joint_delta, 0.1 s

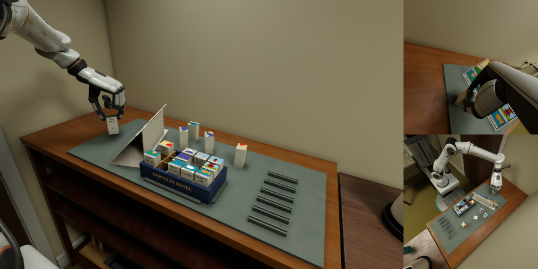R joints -46 34 75 -64 86 73, 611 390 95, -1 0 -100, 77 -64 0, 17, tips 21 38 176, 21 93 178, 9 61 98, -14 57 88, -30 57 79. Torso joints 412. Base. Camera 80 -277 436, 79 40 -46, 47 -88 5

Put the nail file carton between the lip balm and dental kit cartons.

R507470490491555471485t500510498i501492498m500500496r500501496l500501497 B500500500
